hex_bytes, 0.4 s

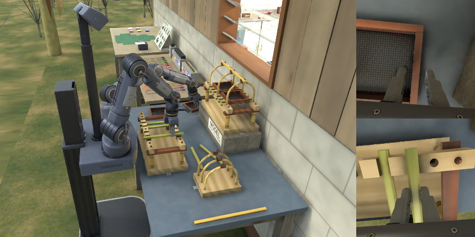R -23 896 1401, 0 100 -1, 24 -1 -97, 15. L 161 1045 2032, 30 94 17, 51 -1 -86, 28. Base. Camera 1093, 1 50 87, 100 -1 0

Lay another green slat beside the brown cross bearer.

7FE7FE80B800800800FFF80280B7F9800800800BEF800800800
